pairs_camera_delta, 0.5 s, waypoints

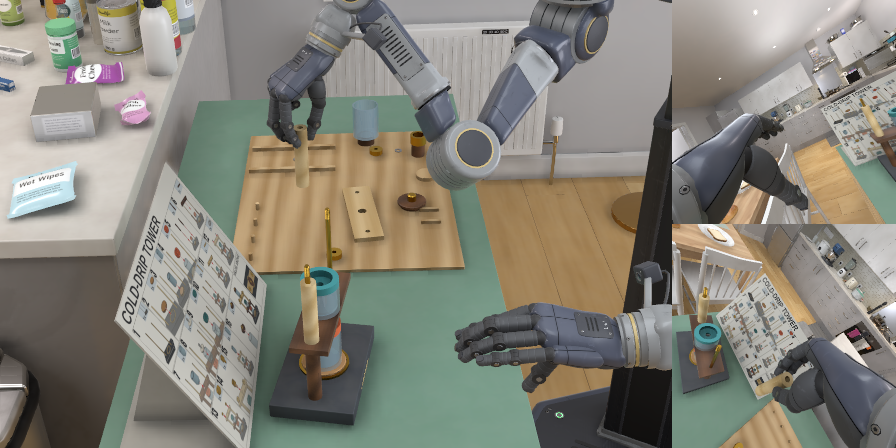R -56 -140 1462, 3 84 54, -85 30 -42, 14, tips 15 31 124, 24 59 125, 6 60 125, -10 43 57, -21 41 52. L 189 159 1076, -69 53 49, 72 52 45, 96, tips 15 12 123, 21 -106 124, 4 -106 125, -13 -107 122, -28 -104 102. Base. Camera 1013, -3 -84 -54

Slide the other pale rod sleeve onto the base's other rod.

R: position x=+39 y=+13 z=-120 rotation rx=-0.4 ry=-6.6 rz=-4.8 grip=-14 thumb thumb_x=+0 thumb_y=+7 thumb_z=-2 index index_x=-1 index_y=-4 index_z=-1 middle middle_x=+0 middle_y=-4 middle_z=-2 ring ring_x=+0 ring_y=+0 ring_z=+0 little little_x=+0 little_y=+0 little_z=+0 | L: position x=+1 y=+0 z=-1 | base forward=+0 left=+0 turn_left=+0.0
